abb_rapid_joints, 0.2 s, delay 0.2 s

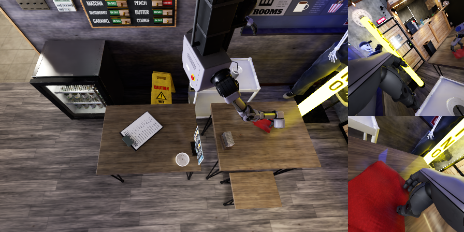R joints 30 17 46 43 -50 -50, 583 -391 758, -1 -1 -100, 91 42 -1, 50, tips 15 14 125, 23 79 125, 5 79 125, -14 80 122, -35 80 109. L joints 30 36 109 71 -80 -21, 579 301 1165, 26 -27 -93, -66 66 -37, 94, tips 15 8 124, 25 -101 125, 5 -102 126, -16 -101 122, -39 -98 105. Torso joints 531. Base. Camera -472 -681 2200, 17 41 -90, 93 -36 2
T_ROB_R: MoveAbsJ [29.6,17.1,45.5,42.9,-49.7,-49.9], vmax, fine, tool0;
T_ROB_R: g_MoveTo 49.8;
T_ROB_R: Set_thumb [14.9,14.4,124.7];
T_ROB_R: Set_index [23.4,79.1,125.1];
T_ROB_R: Set_middle [5.0,79.4,125.1];
T_ROB_R: Set_ring [-13.7,79.7,121.6];
T_ROB_R: Set_little [-35.0,79.9,109.2];
T_ROB_L: MoveAbsJ [29.7,36.0,109.1,70.8,-80.2,-20.8], vmax, fine, tool0;
T_ROB_L: g_MoveTo 94.2;
T_ROB_L: Set_thumb [15.0,8.0,124.1];
T_ROB_L: Set_index [25.4,-100.7,125.4];
T_ROB_L: Set_middle [5.0,-101.7,125.5];
T_ROB_L: Set_ring [-15.6,-101.1,121.7];
T_ROB_L: Set_little [-38.8,-97.8,105.5];
Set_torso [530.5];
Set_base [0.0,0.0,0.0];

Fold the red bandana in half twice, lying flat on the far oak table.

T_ROB_R: MoveAbsJ [29.5,17.2,45.2,43.2,-49.5,-50.3], vmax, fine, tool0;
T_ROB_R: g_MoveTo 60.1;
T_ROB_R: Set_thumb [15.0,7.8,124.2];
T_ROB_R: Set_index [23.9,86.1,125.6];
T_ROB_R: Set_middle [5.0,85.7,125.5];
T_ROB_R: Set_ring [-14.2,85.2,121.6];
T_ROB_R: Set_little [-36.0,84.9,109.2];
T_ROB_L: MoveAbsJ [29.7,36.0,109.1,70.9,-80.2,-20.7], vmax, fine, tool0;
T_ROB_L: g_MoveTo 93.8;
T_ROB_L: Set_thumb [15.1,7.2,124.2];
T_ROB_L: Set_index [25.6,-100.6,125.5];
T_ROB_L: Set_middle [5.0,-101.6,124.7];
T_ROB_L: Set_ring [-15.2,-101.3,121.6];
T_ROB_L: Set_little [-39.2,-99.3,104.6];
Set_base [0.0,-0.1,0.0];
